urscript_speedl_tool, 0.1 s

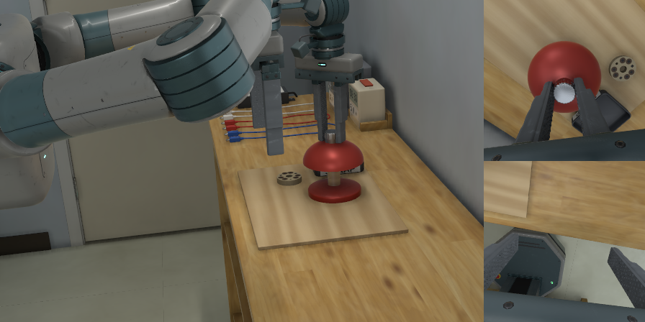R 7 402 1211, 0 100 0, 14 0 -99, 128. L 139 527 1544, 0 100 0, -82 0 57, 29. Camera 1423, -3 35 94, 100 8 0

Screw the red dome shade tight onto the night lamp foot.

speedl(in_tool([0.000, 0.000, 0.000, 0.00, 0.00, 0.00]), a=5) # right
rq_move(0) # right
speedl(in_tool([0.001, 0.003, 0.001, 0.00, 0.01, 2.05]), a=5) # left
rq_move(255) # left
